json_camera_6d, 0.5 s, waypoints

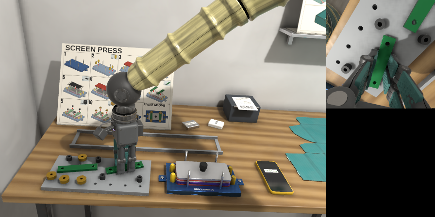R -110 158 778, -6 89 45, -36 -44 82, 21. Base. Camera 533, 7 -89 -46
{"arm": {"position": [-0.110, 0.158, 0.778], "rotation": [-0.930, 0.113, -0.350, -0.363, -0.436, 0.824], "gripper": 0.021}, "base": [0.000, 0.000, 0.000]}

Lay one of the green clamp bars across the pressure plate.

{"arm": {"position": [-0.089, 0.115, 0.754], "rotation": [-0.990, 0.002, -0.143, -0.128, -0.449, 0.884], "gripper": 0.011}, "base": [0.000, 0.000, 0.000]}
